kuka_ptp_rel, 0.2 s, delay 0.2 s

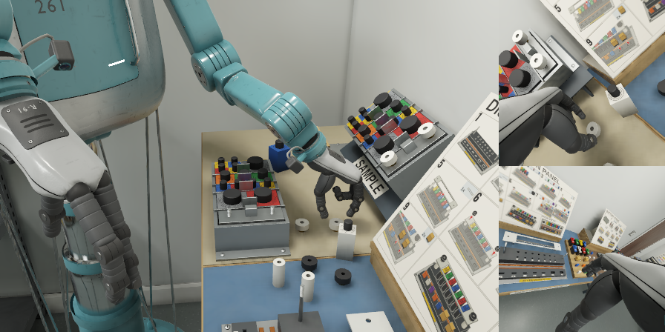R joints 31 26 -17 109 23 -93 23, 508 -253 272, 0 0 -100, 100 0 0, 96, tips 15 -12 123, 21 106 124, 4 106 125. L joints 20 12 -26 77 -16 -76 72, 491 258 43, 0 0 -100, -70 -72 0, 21, tips 15 -21 124, 15 -72 126, 6 -44 74. Torso joints 503. Base. Camera 814 -390 512, -57 68 -46, 77 64 -1

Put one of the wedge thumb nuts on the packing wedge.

L: PTP_REL {A1 0.08, A2 -0.43, A3 -0.16, A4 -1.99, A5 -0.53, A6 1.58, A7 0.79}
L: GRIP(23.2)
